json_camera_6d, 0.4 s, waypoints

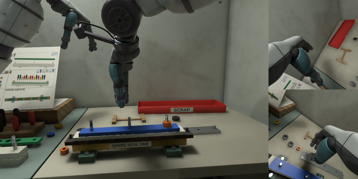R -39 32 491, 4 98 18, -5 -17 98, 24, tips 22 37 152, 33 82 154, 9 81 153. L -219 -176 640, 4 98 17, -53 16 -83, 119, tips 21 13 152, 30 -130 154, 6 -130 154. Base. Camera 242, -3 -98 -17
{"right": {"position": [-0.039, 0.032, 0.491], "rotation": [-0.998, 0.052, -0.045, -0.053, -0.173, 0.983], "gripper": 0.024, "thumb": [0.022, 0.037, 0.152], "index": [0.033, 0.082, 0.154], "middle": [0.009, 0.081, 0.153]}, "left": {"position": [-0.219, -0.176, 0.640], "rotation": [0.847, 0.060, -0.528, -0.530, 0.164, -0.832], "gripper": 0.119, "thumb": [0.021, 0.013, 0.152], "index": [0.030, -0.130, 0.154], "middle": [0.006, -0.130, 0.154]}, "base": [0.000, 0.000, 0.000]}

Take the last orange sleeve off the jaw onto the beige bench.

{"right": {"position": [0.083, 0.043, 0.420], "rotation": [-0.998, 0.051, -0.045, -0.052, -0.166, 0.985], "gripper": 0.033, "thumb": [0.022, 0.031, 0.153], "index": [0.033, 0.084, 0.155], "middle": [0.009, 0.085, 0.155]}, "left": {"position": [-0.219, -0.176, 0.639], "rotation": [0.848, 0.062, -0.527, -0.529, 0.164, -0.832], "gripper": 0.119, "thumb": [0.021, 0.013, 0.152], "index": [0.030, -0.130, 0.154], "middle": [0.006, -0.130, 0.154]}, "base": [0.000, 0.000, 0.000]}
